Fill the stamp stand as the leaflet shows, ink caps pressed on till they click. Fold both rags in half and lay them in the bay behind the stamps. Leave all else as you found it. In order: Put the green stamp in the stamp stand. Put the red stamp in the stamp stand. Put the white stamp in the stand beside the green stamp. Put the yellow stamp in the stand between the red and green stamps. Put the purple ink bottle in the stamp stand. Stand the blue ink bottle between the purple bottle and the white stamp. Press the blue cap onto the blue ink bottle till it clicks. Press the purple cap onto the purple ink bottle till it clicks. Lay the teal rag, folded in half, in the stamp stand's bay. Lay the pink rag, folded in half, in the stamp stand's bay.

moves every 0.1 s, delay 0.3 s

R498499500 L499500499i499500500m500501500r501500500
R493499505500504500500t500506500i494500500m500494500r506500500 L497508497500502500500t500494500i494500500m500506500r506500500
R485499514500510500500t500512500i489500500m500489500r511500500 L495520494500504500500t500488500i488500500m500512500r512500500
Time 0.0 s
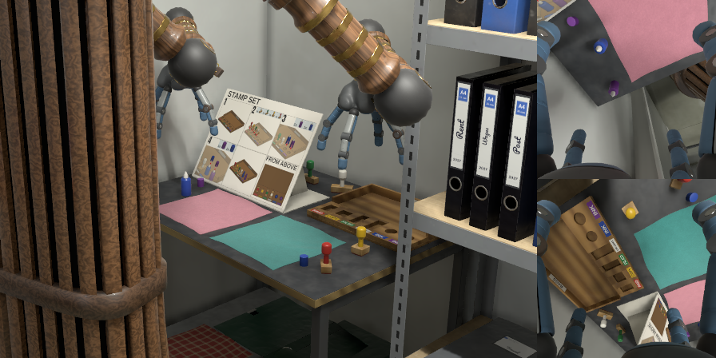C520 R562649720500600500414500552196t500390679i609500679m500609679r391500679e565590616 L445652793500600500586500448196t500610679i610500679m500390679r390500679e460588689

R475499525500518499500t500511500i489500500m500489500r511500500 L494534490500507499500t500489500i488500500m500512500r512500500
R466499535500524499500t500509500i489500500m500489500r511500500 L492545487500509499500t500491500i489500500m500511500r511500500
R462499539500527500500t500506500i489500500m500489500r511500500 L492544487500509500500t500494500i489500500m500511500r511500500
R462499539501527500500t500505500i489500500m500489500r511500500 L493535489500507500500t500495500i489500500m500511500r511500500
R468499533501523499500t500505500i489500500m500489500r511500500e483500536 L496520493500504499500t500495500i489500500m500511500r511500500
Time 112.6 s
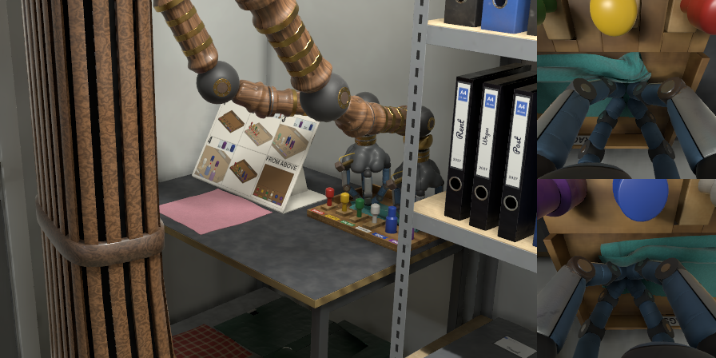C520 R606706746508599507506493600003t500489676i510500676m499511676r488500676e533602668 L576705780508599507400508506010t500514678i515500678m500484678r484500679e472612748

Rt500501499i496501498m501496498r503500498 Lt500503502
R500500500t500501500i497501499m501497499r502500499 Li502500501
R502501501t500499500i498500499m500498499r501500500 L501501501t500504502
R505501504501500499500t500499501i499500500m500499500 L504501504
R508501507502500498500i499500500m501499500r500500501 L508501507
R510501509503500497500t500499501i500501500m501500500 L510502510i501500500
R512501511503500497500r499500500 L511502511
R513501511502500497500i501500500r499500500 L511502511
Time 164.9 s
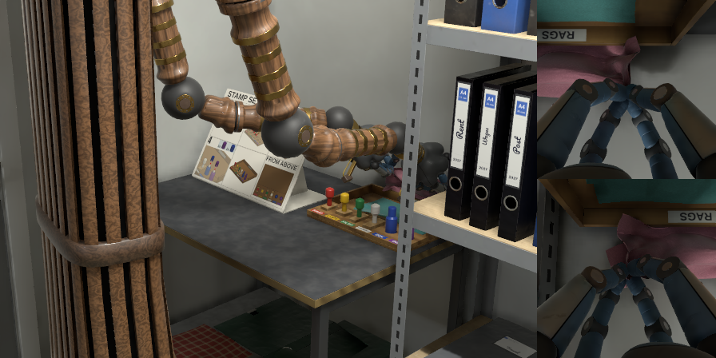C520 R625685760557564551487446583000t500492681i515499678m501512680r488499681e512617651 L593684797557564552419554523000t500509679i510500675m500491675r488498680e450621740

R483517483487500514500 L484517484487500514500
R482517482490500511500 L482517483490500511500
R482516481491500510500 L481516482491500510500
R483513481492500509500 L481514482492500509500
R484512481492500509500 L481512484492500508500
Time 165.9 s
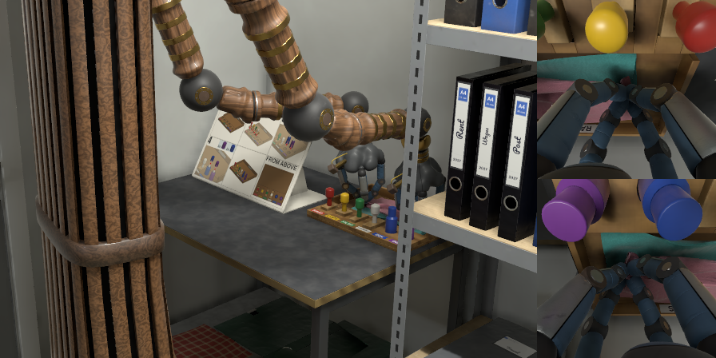C520 R607703741515598513505486599000t500492681i515499679m501512680r488498681e524610659 L573702779515598513401514507000t500509679i510500675m500491675r488498680e462617746

hold
R500502499 L499503500
R500504500 L500505500
R501504501 L501504501
R502503502 L502503502
R504502503 L503503504
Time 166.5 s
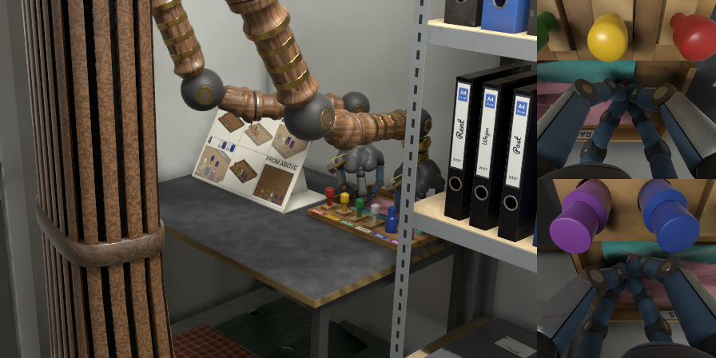C520 R607704740514598513505487599000t500492681i515499678m501512680r488498681e524610660 L573703779514598513401513507000t500509679i510500675m500491675r488498680e462617747

R505502504 L505503505
R505502505 L505502505
R504501504 L504501504
hold
L499502501
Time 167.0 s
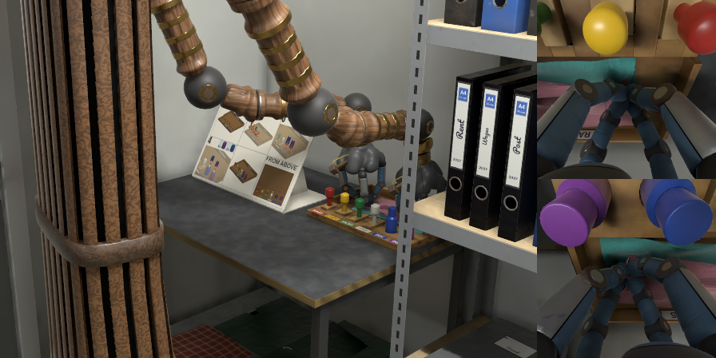C520 R609704742514598513505487599000t500492681i515499678m501511680r488498681e527607663 L575704780514598513401513507000t500509679i510501675m500491675r488498680e465615748

hold
hold
R499500500t500526482i469501479r536502474 L499500500t500478485i478499484r533502476
R500498499t500514488i480501486m499477483r523502483 L498498501t500490492i488499491m500513490r520502485
R500497498499500500500t500493496i502501496m499504496r495502497 L497497501501500501500t500509498i508500500m500491499r496502495
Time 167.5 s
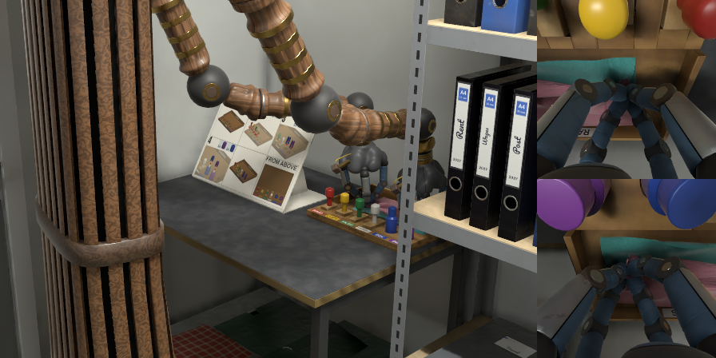C520 R610704743514598513505487599000t500492681i515499678m501511680r488498681e528607663 L576704781514598512401514507000t500509679i510501675m500491675r488498680e466615748

R499497497498500500500t500475500i517501500m499524501r480502499 L497496501501500502500t500521500i523500504m500476503r477502501
R499497496497500500500t500475500i521502502m499526500r478502501 L495497500500500503500t500521501i526499505m500475505r474502502
R498497494495500501500t500479500i519501503m500522501r479501500 L492498499499500505500t500519502m500479505r480501503
R498498492493501503500t500492500i509500502m500509500r490500500 L490498500498500508500t500509500i509500501m500491502r492500500
R498498490491501503500t500498500i502500501m500502500 L489498501497499509500i502500501
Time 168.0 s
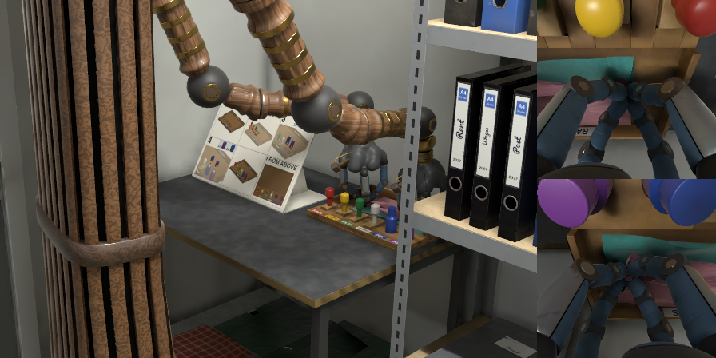C520 R610703742514599510505489599024t500478679i522500676m500521679r479500678e528607663 L575702782512598513401511507023t500522678i522501676m500479676r478500678e466615749

R498496490491500503500m500499500 L489497501498499509500i499500500
R498495491492500502500t500501500 L489495501499500508500i499500500
R500490493494500501500 L492490501499500506500
R499485494496500501500 L494485501500500504500
R499478496 L495479499
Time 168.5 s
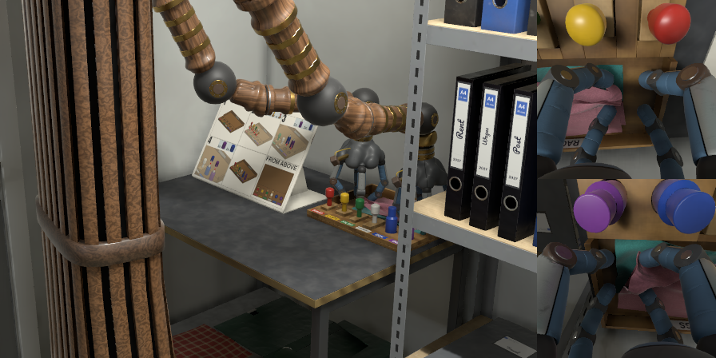C520 R609702737509600496506503600051t500465679i535500679m500535679r465500679e532603668 L569702782497599510400497506051t500535679i535500679m500465679r465500679e471612751

R496473496 L493474496
R488468492501501500500 L486470491499499499500
R480464487502501501500 L476468484499499497500
R471467480503500502500 L466469478499500495500
R465471476504500502500 L461471474498501495500
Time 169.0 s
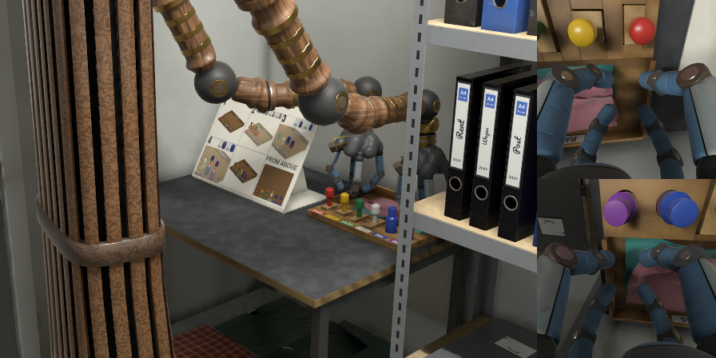C520 R608693735508599492506508600050t500466679i535500679m500535679r465500679e531604666 L566693782493599510400492506051t500535679i535500679m500465679r465500679e469613751

R461475473504500502500 L461475473498501496500
R460477473503500502500 L464479475498500497500
R463481475503500502500 L467482478498500498500
R467485478503500502500 L471484481
R476495484 L479493485499500500500t500499500
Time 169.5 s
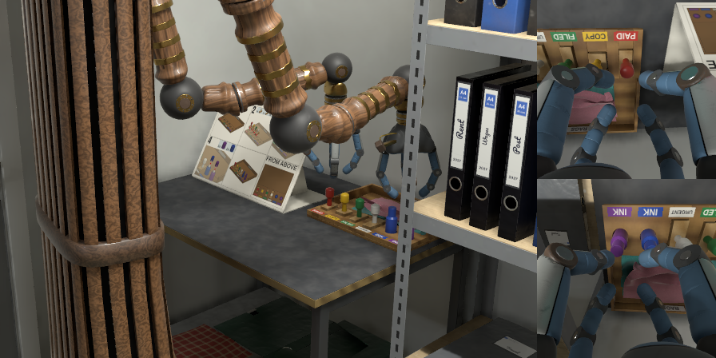C520 R590674723506600499506500600050t500466679i535500679m500535679r465500679e511618648 L547675769503600507400502506051t500535679i535500679m500465679r465500679e443622738

R486503490501500501500 L486502490
R493504496 L493504495499500501500
hold
hold
hold
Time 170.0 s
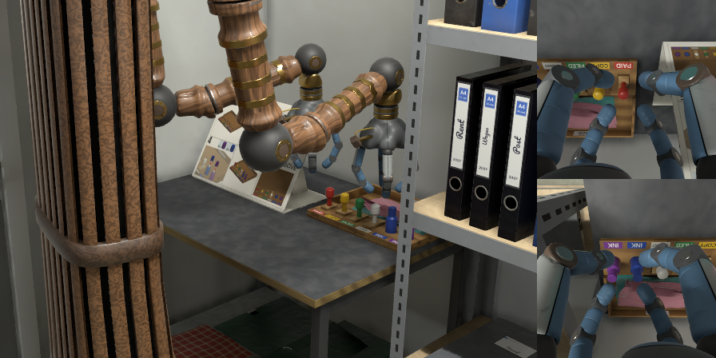C520 R576670714505600504506496600050t500466679i535500679m500535679r465500679e500622640 L535670761505600505400504506050t500535679i535500679m500465679r465500679e433624732

hold
hold
R499499499
L499499500
hold
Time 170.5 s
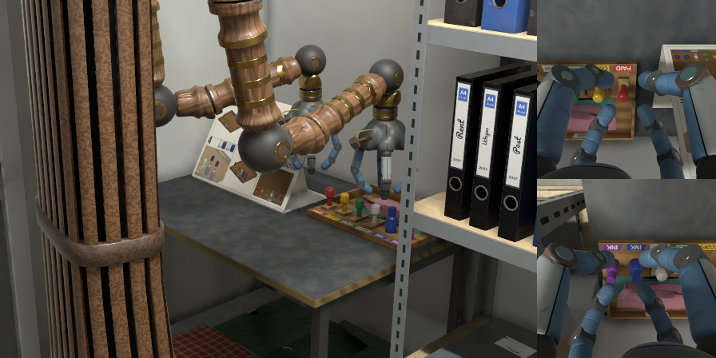C520 R576671714504600504506496600050t500466679i535500679m500535679r465500679e500622640 L535671761504600504400504506050t500534679i535500679m500465679r465500679e433624732

hold
hold
hold
hold
hold
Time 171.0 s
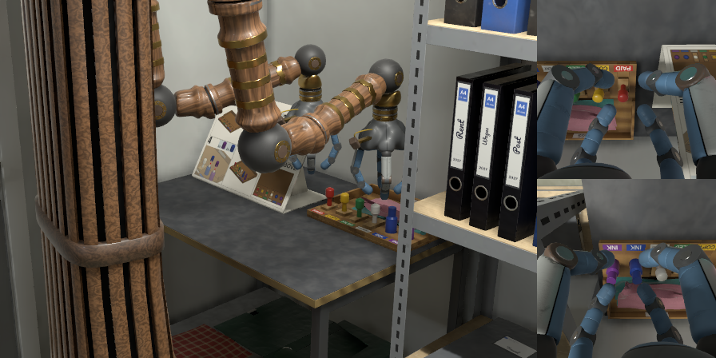C520 R576671714504600504506496600050t500466679i535500679m500535679r465500679e500622640 L535671762504600504400504506050t500534679i535500679m500465679r465500679e433624732

hold
hold
hold
hold
hold
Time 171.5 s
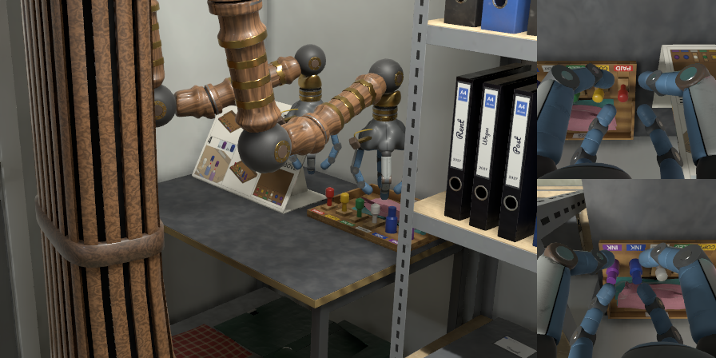C520 R576670714504600504506496600050t500466679i535500679m500535679r465500679e500622640 L534671761504600504400504506050t500534679i535500679m500465679r465500679e433624732

done
